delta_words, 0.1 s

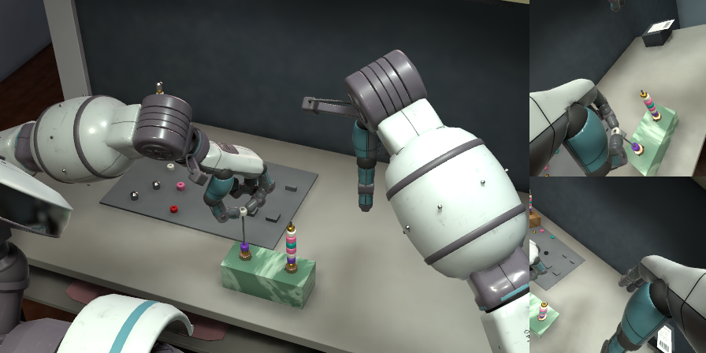R 151 765 991, 0 100 0, 26 0 96, 119, tips 21 -14 152, 30 130 154, 6 130 155. L -65 911 1068, 2 100 0, -82 2 -57, 2, tips 24 -42 133, 27 -73 135, 9 -55 81. Base. Camera 1071, -2 61 79, 100 3 0

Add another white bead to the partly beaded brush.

R right 0t500500500i500500500 L down 23 close 2t501497499i500502499m500500500
